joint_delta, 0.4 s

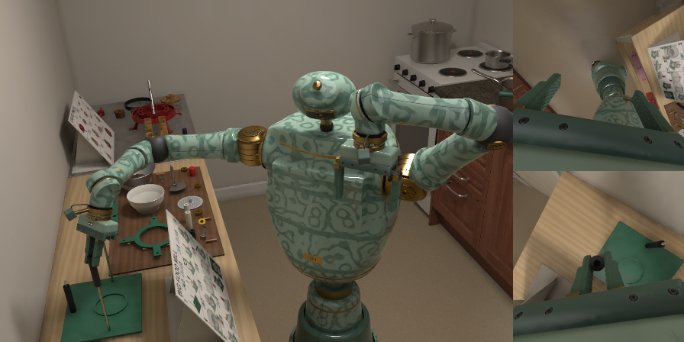R joints 87 72 -78 90 -126 84 -2, 544 -475 267, 43 -2 -90, -6 -100 -1, 18. L joints 163 43 -119 102 -88 126 -173, 356 233 545, 7 0 -100, 0 -100 0, 110. Torso joints 385. Base. Camera 1330 595 1168, -74 -48 -47, -52 85 -6

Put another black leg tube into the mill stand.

R407491493485508380554482 L499498500499500500500500
